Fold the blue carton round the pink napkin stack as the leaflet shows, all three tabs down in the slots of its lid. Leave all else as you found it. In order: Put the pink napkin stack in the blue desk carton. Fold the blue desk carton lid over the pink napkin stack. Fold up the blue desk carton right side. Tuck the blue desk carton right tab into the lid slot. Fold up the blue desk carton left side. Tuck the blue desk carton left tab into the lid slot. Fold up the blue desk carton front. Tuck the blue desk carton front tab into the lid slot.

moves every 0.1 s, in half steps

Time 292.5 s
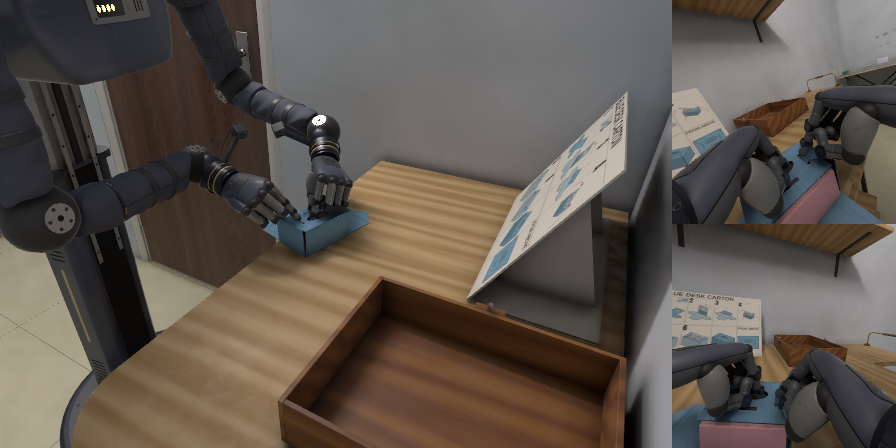C530 R478603433574567497539453421000t521544580i517548625m507544574r490540566l478539560e397575383 L487608437480583448465543583000t521456580i518453624m506457574r490460566l478461560e434567536

R499488496
R495476495
R495468495i500501500
R497478497 Li500499500
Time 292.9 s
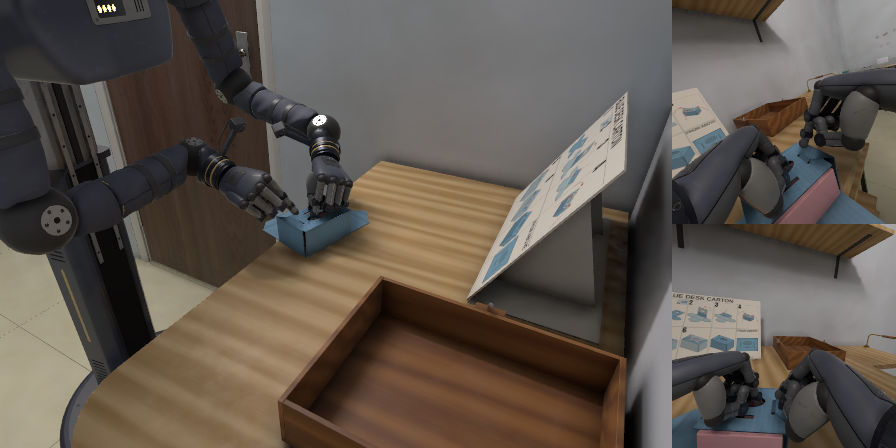C530 R477599432574568497539454421000t521544580i518546624m507544574r490540566l478539560e396575382 L487608438479583448465543583000t521456580i517451625m506457574r490460566l478461560e434567536

hold
hold
Li499498501
R498500500498498498500 Li499497501
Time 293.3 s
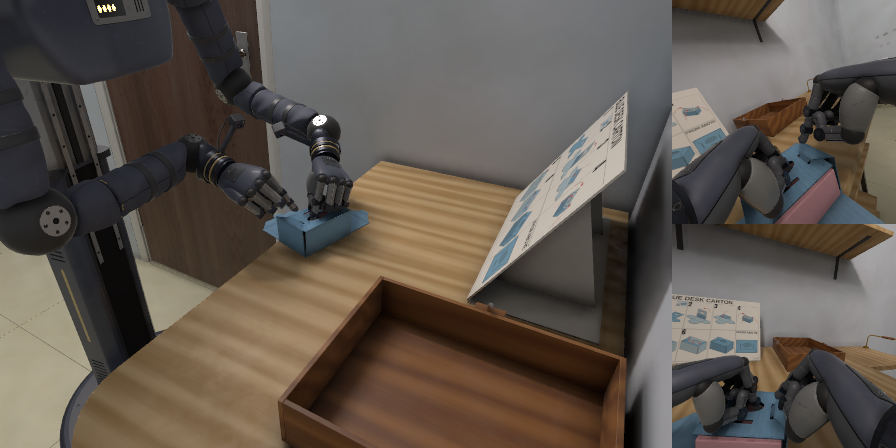C530 R477598432574568497539454421000t521544580i518545624m507544574r490540566l478539560e396575382 L487608437479583448465543583000t521456580i517452625m506457574r490460566l478461560e434567536

R489500505481488498500e509494484
R478500511461474498500e512492471 Li500499500
R474500514451466499500e509492465 L500498498
R472500514449466499500e508490463 L498492500
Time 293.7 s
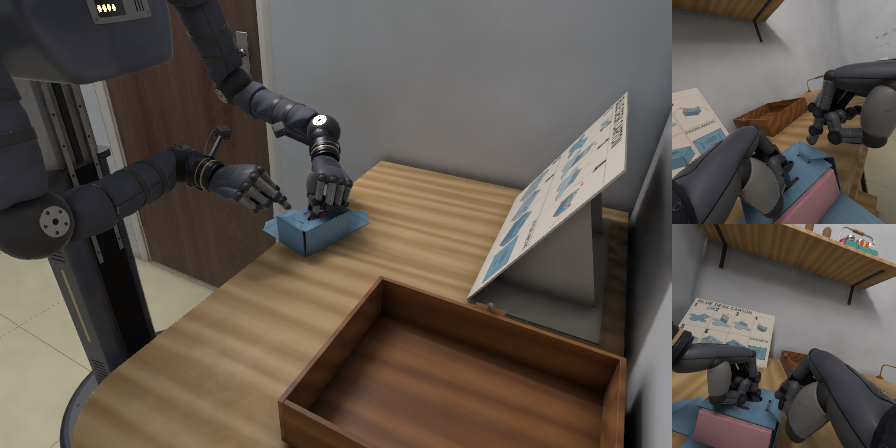C530 R473597434575565493550436442000t521544580i518545624m507544574r490540566l478539560e398574376 L487607438479583448465543583000t521456580i517452624m506457574r490460566l478461560e434567536

R472500514451466499500e511488465 L498490502i499497501
R472502514451466499500e510488463 L498490502i499496501
R479506517451466499500e516488468 L500492502i499497501
R488510521451466499500e521486473 Li500499500
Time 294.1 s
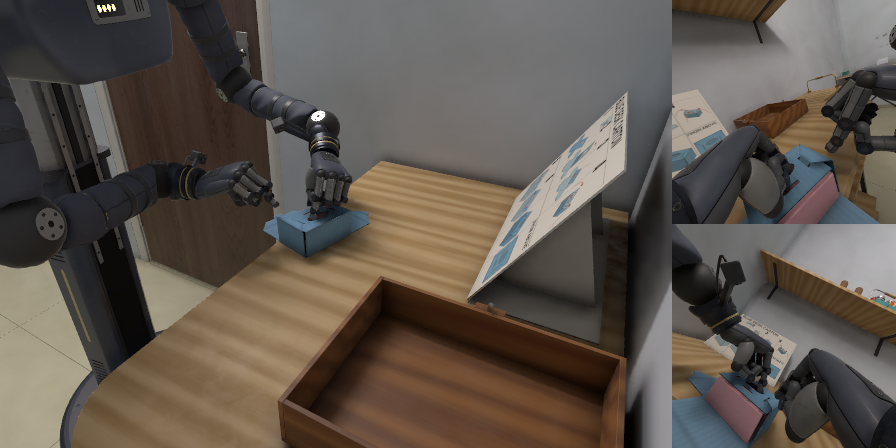C530 R467598437579560488559420485000t521544580i518545624m507544574r490540566l478539560e401571369 L486605438479583448464543583000t521456580i517448625m506457574r490460566l478461560e434566538

R495516524451466499500e525484476
R501520524451466499500 Li501504499
R504522526451466499500 Li501504499
R504522526451466499500 Li501504499
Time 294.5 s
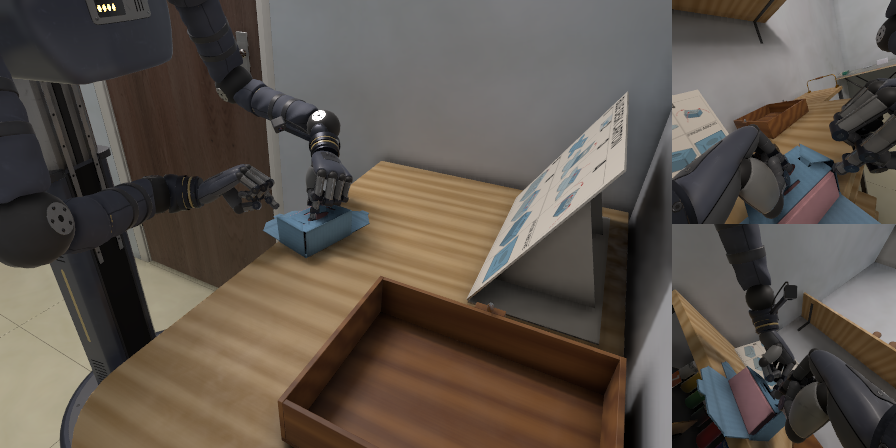C530 R467602443583554487555423532000t521544580i518545624m507544574r490540566l478539560e406568365 L487605438479583448465543583000t521456580i517451625m506457574r490460566l478461560e434566538

R504522526451466499500 Li500501500
R506524525451466499500e542478487
R513526522457470499500
R522528518465474499500
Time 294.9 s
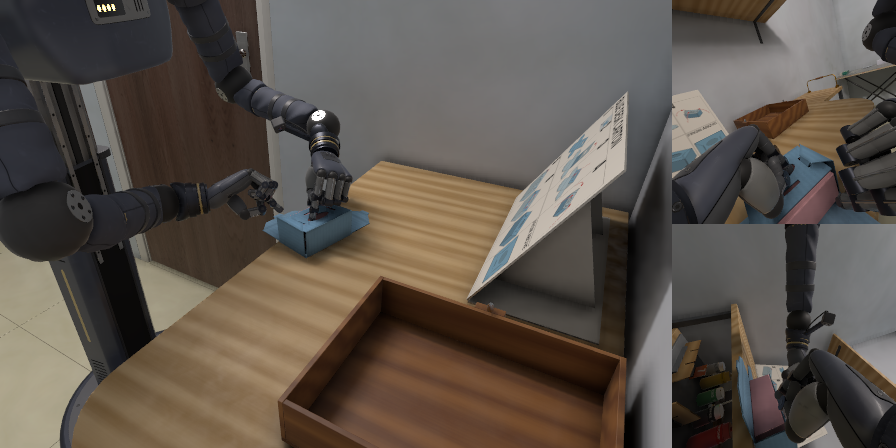C530 R469607448587548489541441570000t521544580i518545624m507544574r490540566l478539560e415564363 L487605438479583448465543583000t521456580i517451625m506457574r490460566l478461560e434566538

R531532512480484500500
R538530504
R530518498
R517506492
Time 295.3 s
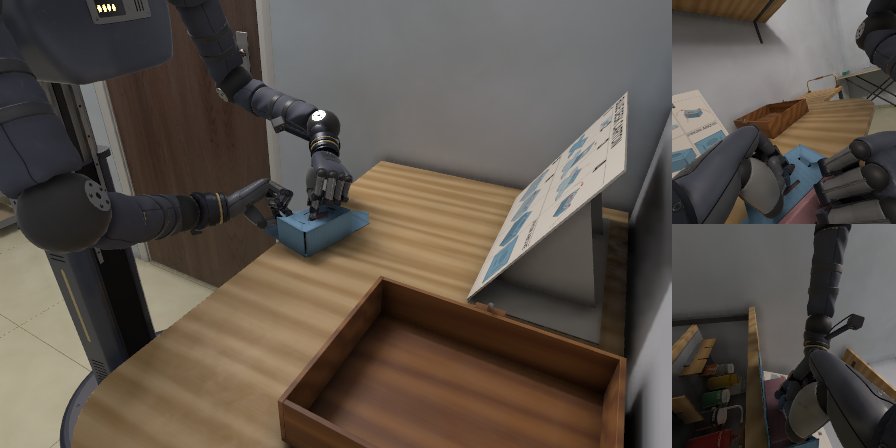C530 R476613450588547490536448577000t521544580i518545624m507544574r490540566l478539560e419562365 L487605438479583448465543583000t521456580i517452625m506457574r490460566l478461560e434566538

R508502492
R506500490498500500500
R508498490
R508500492
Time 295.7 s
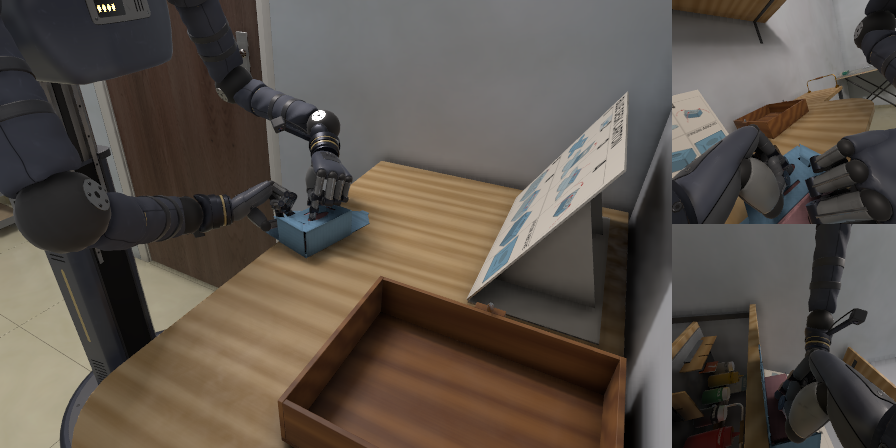C530 R478613448588547490536449578000t521544580i518545624m507544574r490540566l478539560e419561363 L487605438479583448465543583000t521456580i517452625m506457574r490460566l478461560e434566538

R508500492
R507500492
R505500495
R500500498
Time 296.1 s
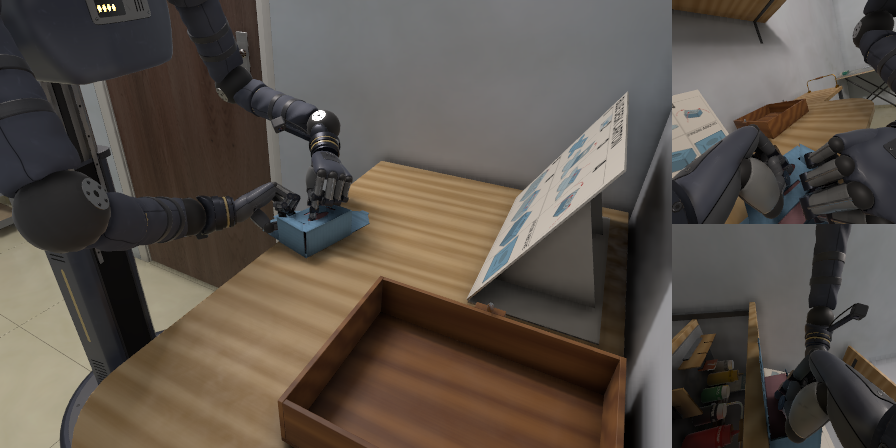C530 R480613446588547490536449578000t521544580i518545624m507544574r490540566l478539560e420561362 L487605438479583448465543583000t521456580i517452625m506457574r490460566l478461560e434566538

R489498506e503500503
R479496515502502502500
R468490515514510507500
R460484513526516515500
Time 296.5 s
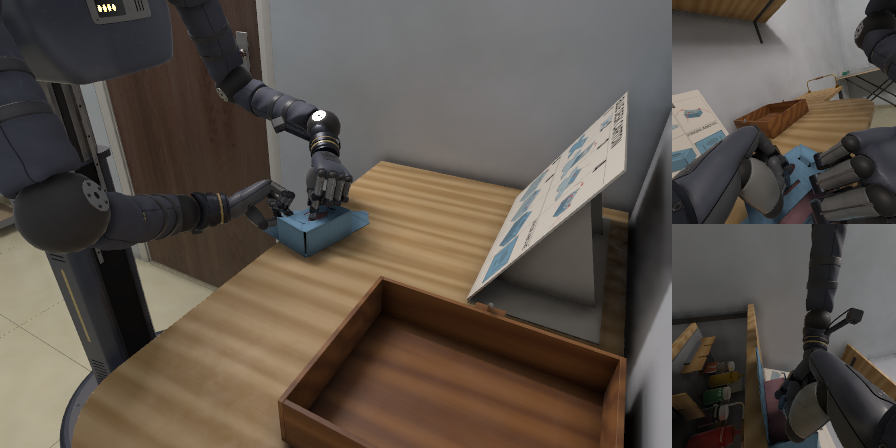C530 R475612449586550490540446574000t521544580i518545624m507544574r490540566l478539560e418562364 L487605438479583448465543583000t521456580i517452625m506457574r490460566l478461560e434566538

R473488508519512512500
R490496502507506503500
R500500500
R502500500500500500500
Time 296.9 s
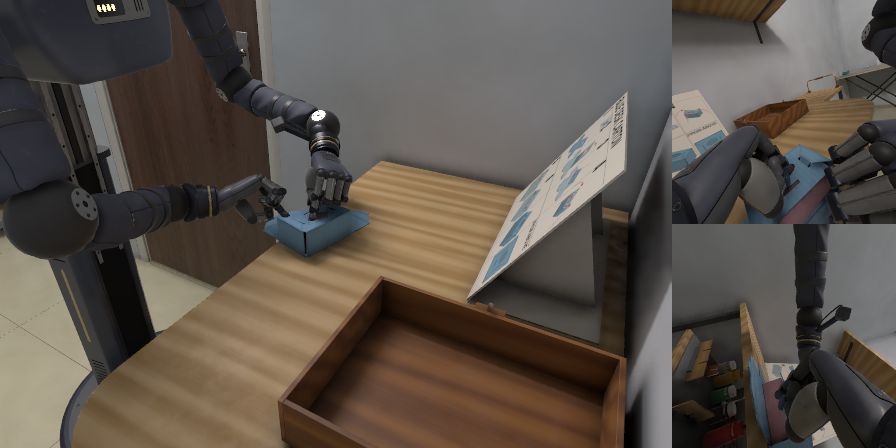C530 R472611449583555489547442567000t521544580i518545624m507544574r490540566l478539560e415564364 L487605438479583448465543583000t521456580i517452625m506457574r490460566l478461560e434566538

L500496500
L513472501509494504500
R498500500502502502500 L528448504521486510500
R496498499519512510500 L542458507531480518500
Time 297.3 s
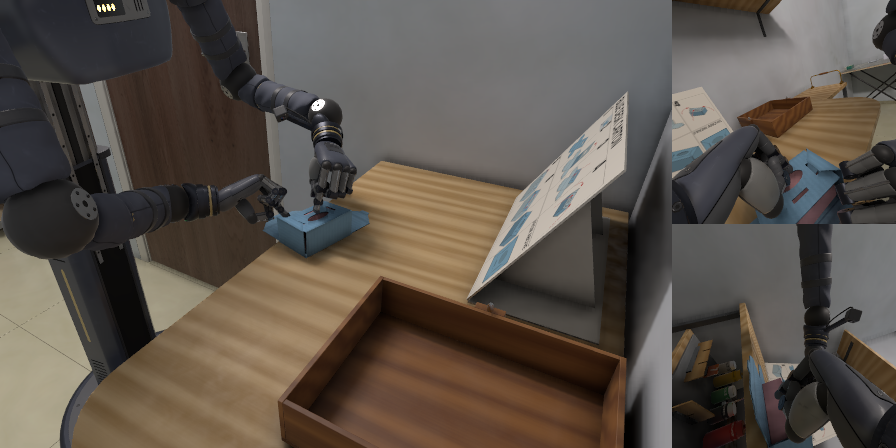C530 R472610449583555489548442566000t521544580i518545624m507544574r490540566l478539560e415564364 L490599439479586453459536584000t521456580i517452625m506457574r490460566l478461560e438564540

R491496498537524521500 L553482509538474522500
R487496495545530527500e471516508 L559492510542470524500
R486494493547532529500e471514508 L559494508542470524500
R488494492547532527500e469514509 L559498508542470524500
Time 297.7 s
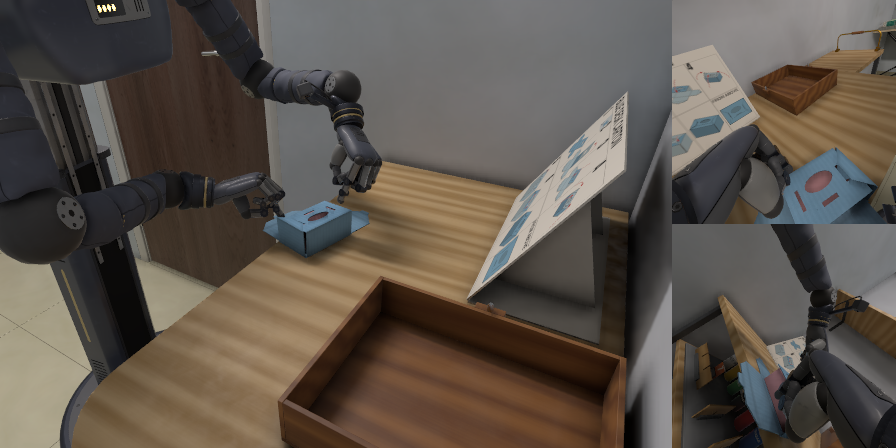C530 R469610449568573494570437534000t521544580i518545624m507544574r490540566l478539560e408567366 L502597442470592475438501579000t521456580i517452625m506457574r490460566l478461560e452563534

R488496492547532527500e467514507 L559500510542472524500
R489498494547532527500e467512507 L550512512542472524500
R487496495547532527500e467510507 L537526512542472524500
R486496493547532527500e466510505 L530536514542472522500
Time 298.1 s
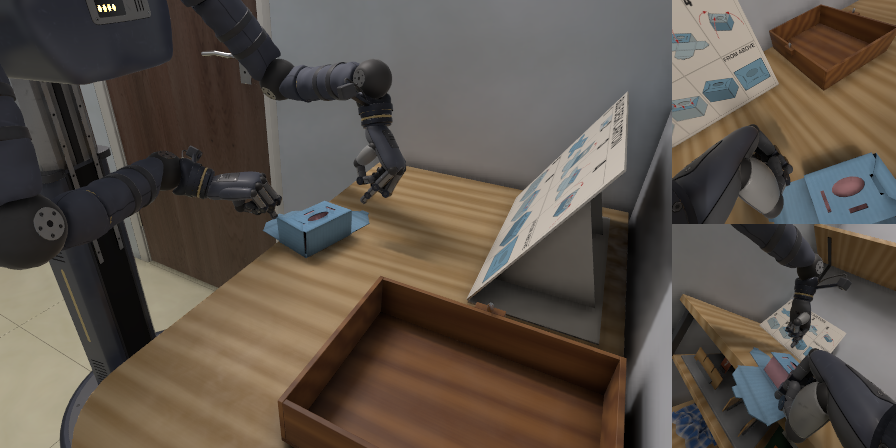C530 R465610448551585508586449493000t521544580i518545624m507544574r490540566l478539560e401570367 L512600445456590497426466558000t521456580i517452625m506457574r490460566l478461560e465560522

R488500492544530525500e468508503 L528540514542472522500
R495524497533522519500e479508509 L523548511537476519500
R505546503519514512500e491506514 L517554511530482516500
R505542505 L506552511518490508500
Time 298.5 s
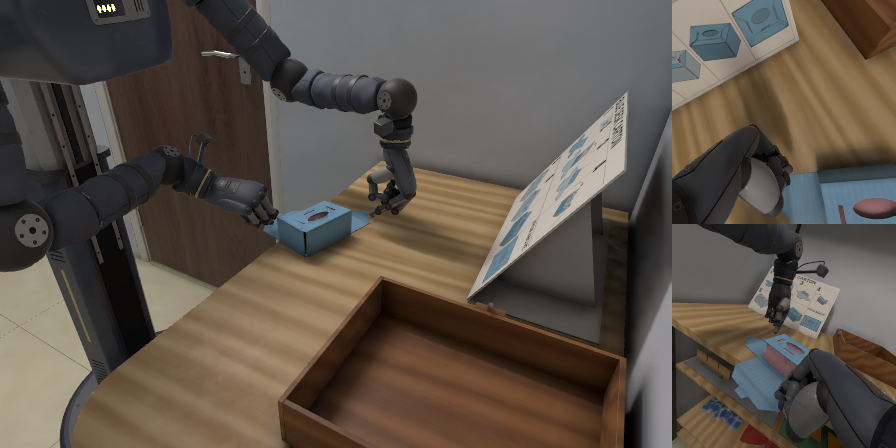C530 R464615448541588523589468467000t521544580i518545624m507544574r490540566l478539560e396572369 L517610449442580511425441531000t521456580i517452625m506457574r490460566l478461560e473558510

R502524502 L500542508506496501500
R500510502 L497526503
R500504500500500500500
hold
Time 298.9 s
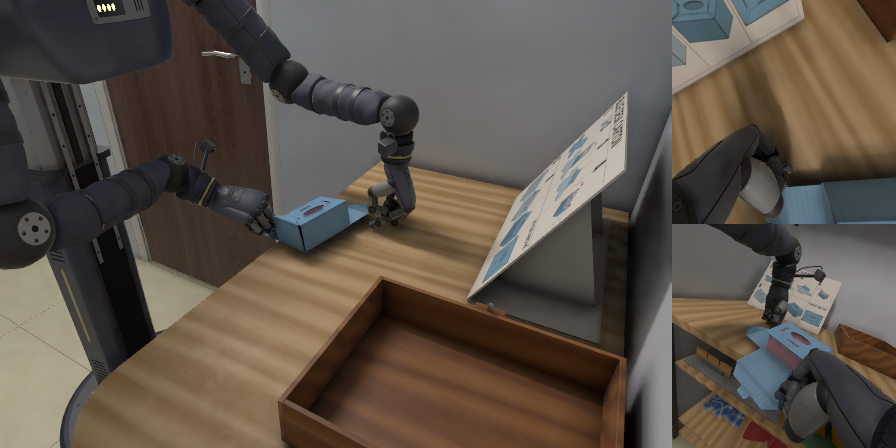C530 R464618448541588523588468466000t521544580i518545624m507544574r490540566l478539560e396572370 L517616450441580512425440528000t521456580i517452625m506457574r490460566l478461560e472559509

Ri499503501
R500500500
hold
Ri499504501
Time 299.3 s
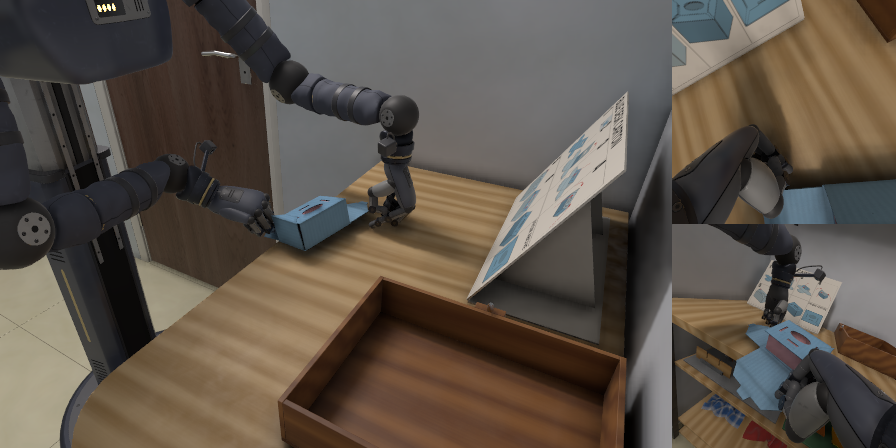C530 R464618448541589523588468466000t521544580i517546624m507544574r490540566l478539560e396572370 L517616450441580512425440528000t521456580i517452625m506457574r490460566l478461560e472559509

L495502505
R500500500i499504501 L487504513
Ri499505501 L480502519
L478500521
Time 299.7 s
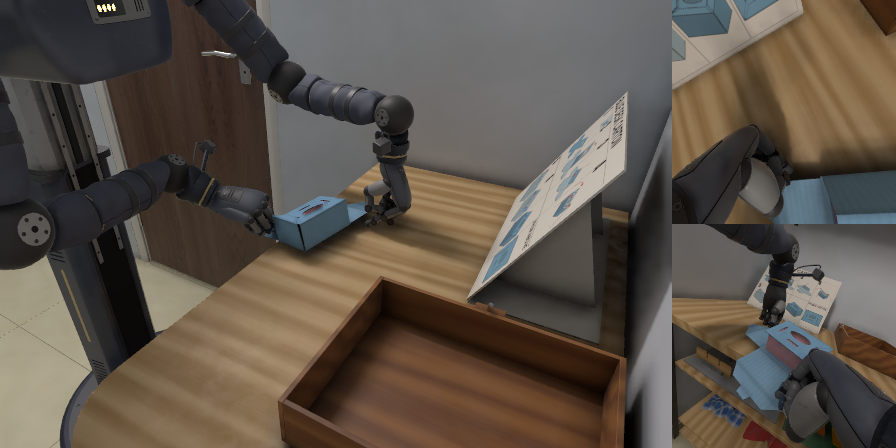C530 R464618448541588523588468466000t521544580i517546624m507544574r490540566l478539560e396572370 L514617452441580512425441529000t521456580i517452625m506457574r490460566l478461560e470560512

R502486502 L485500516
R507464505i499506502
R521436512500504500500i499504501e519500512 L498500500500502502500
R539408518500510498500i500501500e534502532 L500500500
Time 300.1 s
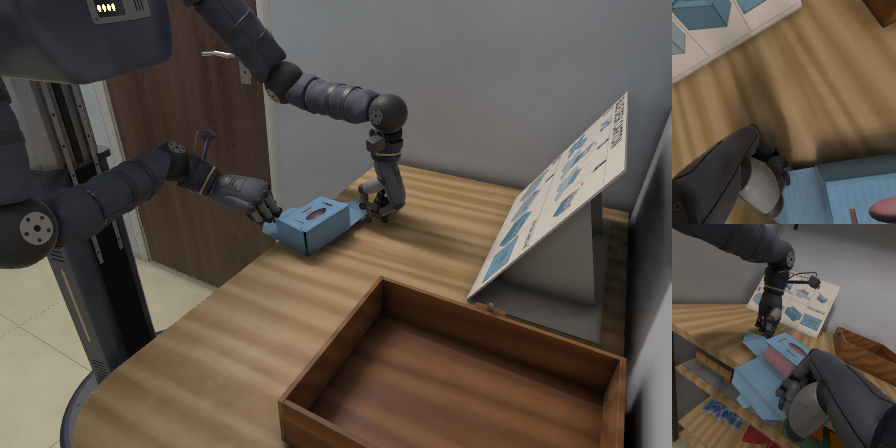C530 R465613449541589523588468466000t521544580i517549625m507544574r490540566l478539560e398572371 L512616454441580512425440529000t521456580i517452625m506457574r490460566l478461560e468560515

R550414503500526498500i500498499e533506548
R554446476498546498500i500497499e523508560
R562476456497552497500i500499500e521506557
R570494448497548497500e526500545
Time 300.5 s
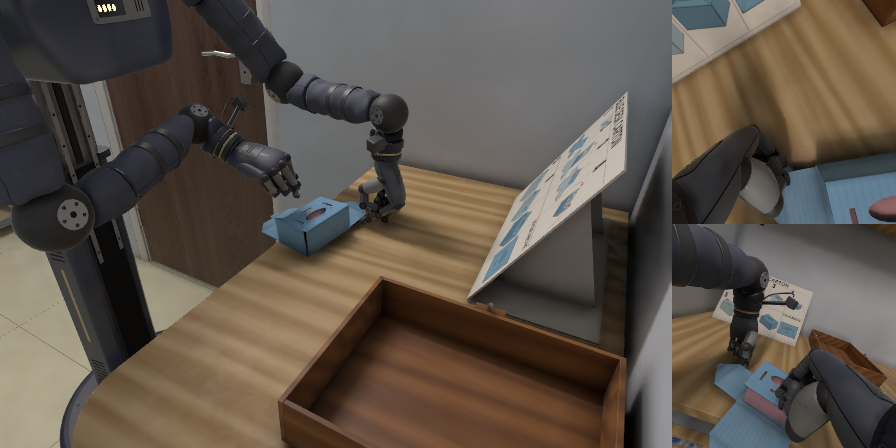C530 R477597446546588511577467445000t521544580i517548624m507544574r490540566l478539560e404573382 L512616454441580513425440529000t521456580i517452625m506457574r490460566l478461560e469560515

R555502459499532496500e522496528 Li500501500
R525502482500514498500
hold
hold
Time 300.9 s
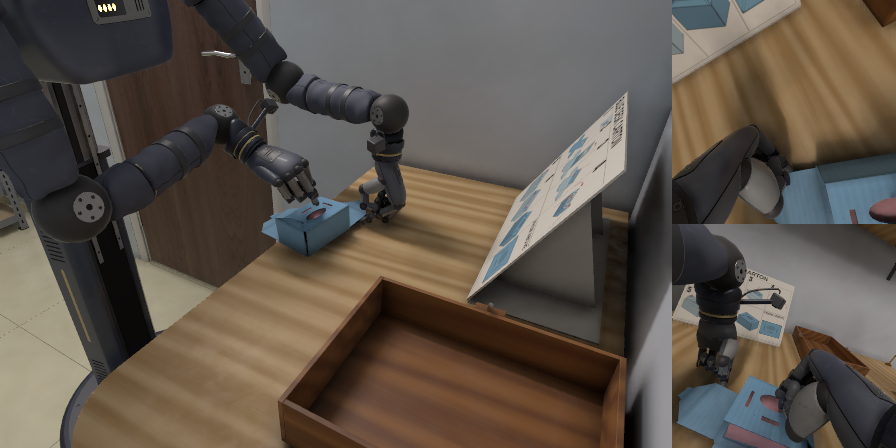C530 R486598439549587501564465431000t521544580i517548625m507544574r490540566l478539560e407573386 L512617454441580513426440529000t521456580i517452624m506457574r490460566l478461560e469560515

hold
hold
R503516497500492500500
R505532497500484500500 L500500500500498500500
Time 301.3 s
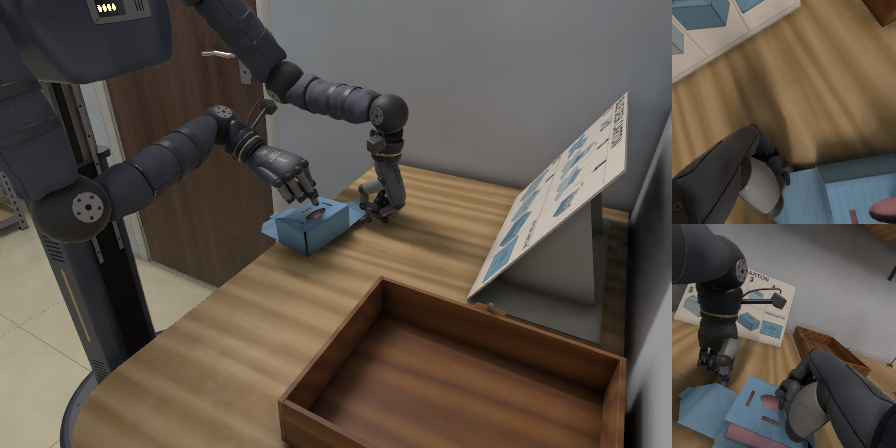C530 R487599439549587502565465433000t521544580i517548625m507544574r490540566l478539560e406573385 L512617454441580513426440529000t521456580i517452624m506457574r490460566l478461560e469560515

R506536499500488500500 L498500500500492500500
R505534503 L497500503500486500500
R503530505 L497500507500490500500
R503524503 L497498507
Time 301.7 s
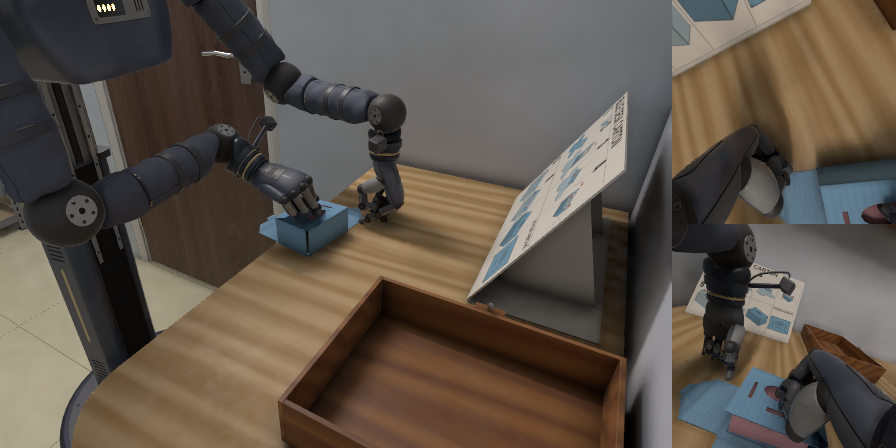C530 R488606439549587504569465436000t521544580i517548625m507544574r490540566l478539560e406573384 L512617455440580509424440524000t521456580i517453624m506457574r490460566l478461560e467561516

R500516502 L495496507
L495496507498500498500
Ri500499500 L496492509489504496500
L498486509480508492500
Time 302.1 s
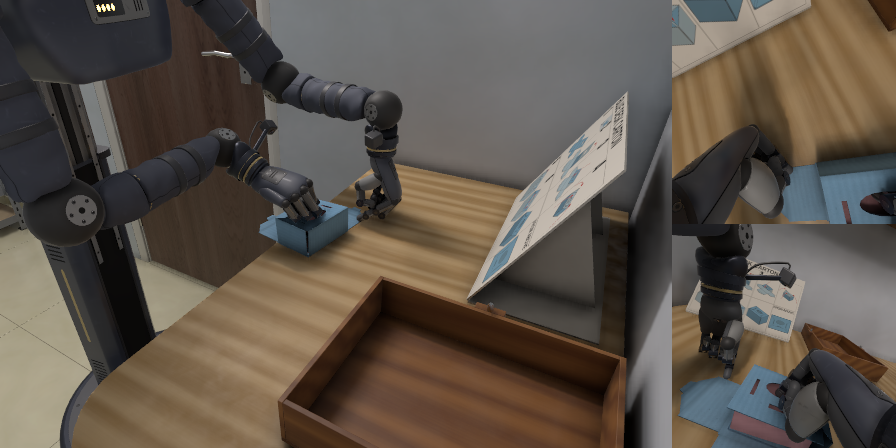C530 R488607440549587505569465436000t521544580i517549625m507544574r490540566l478539560e405573384 L511615456441581506423442527000t521456580i517453624m506457574r490460566l478461560e466561519

L495480505472512486500
Ri500499500 L490476500466514483500
L485476499460516484500
L483480498457516483500
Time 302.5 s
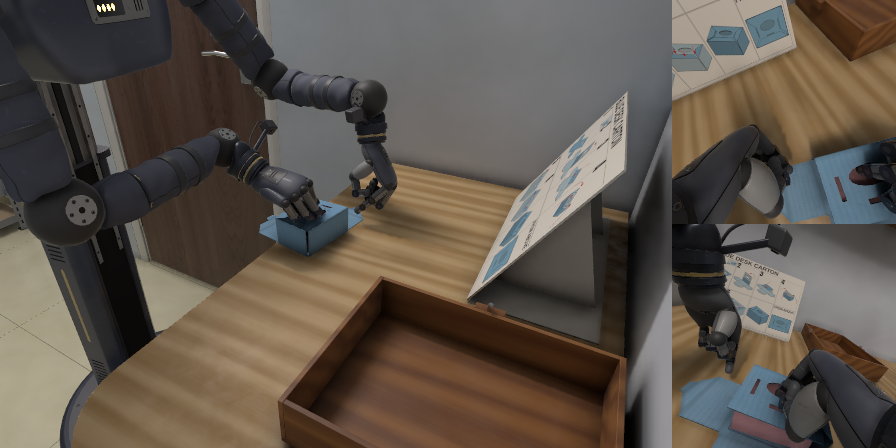C530 R488608440549587505569465436000t521544580i517548625m507544574r490540566l478539560e405573384 L509611456451587491421461548000t521456580i517453624m506457574r490460566l478461560e458562530

L478482501457516481500
L474482504457518481500
L470484504455518481500
L470486504455518481500
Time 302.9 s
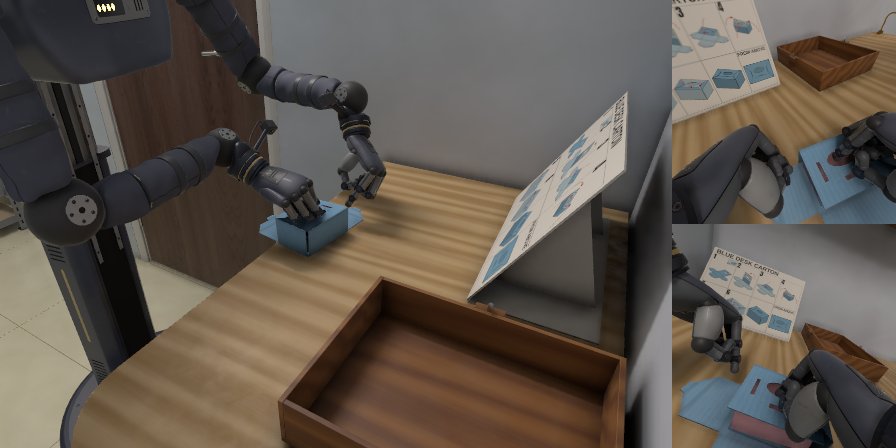C530 R488608440549587505569465436000t521544580i517548625m507544574r490540566l478539560e405573384 L503607455462586467425492566000t521456580i517453624m506457574r490460566l478461560e446561541

L473484506457518483500e448502524
L479486505462516484500
Ri500498499 L488492501475510489500
hold
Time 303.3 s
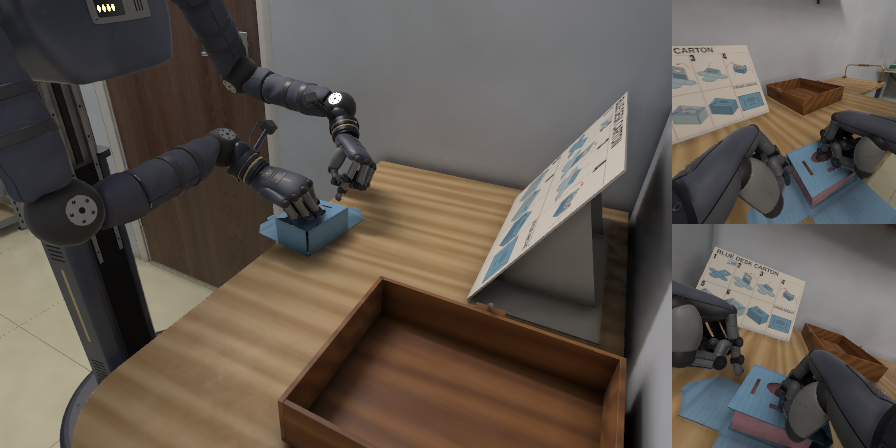C530 R488608440549587504569465436000t521544580i517548625m507544574r490540566l478539560e405573384 L499603455468580449433520572000t521456580i517453624m506457574r490460566l478461560e437562544

hold
Ri500497499 L500500500
Ri500498500 L501502504500500498500
Ri500497499 L502516518498506482500
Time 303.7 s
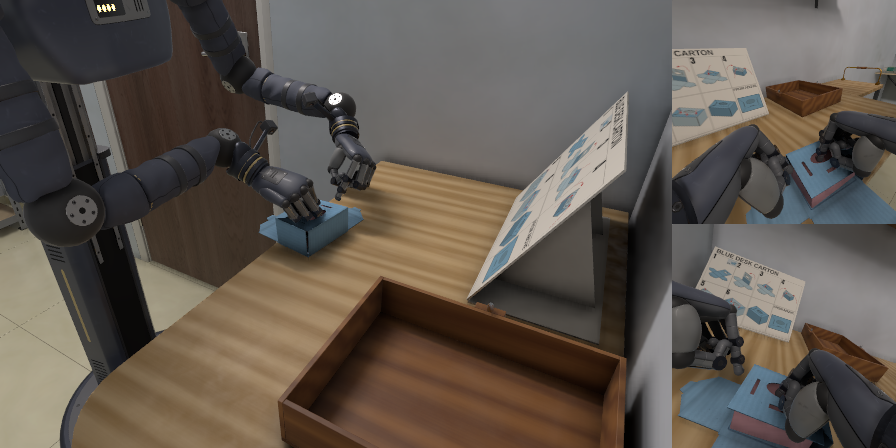C530 R488608440549587504569465436000t521544580i517548625m507544574r490540566l478539560e405573384 L499603456468579448434521572000t521456580i517453624m506457574r490460566l478461560e436562544

Ri500498499 L505530532497512466500
L508536535495514458500
L507538531495514458500
R500498500i500499500 L502538520495512466500
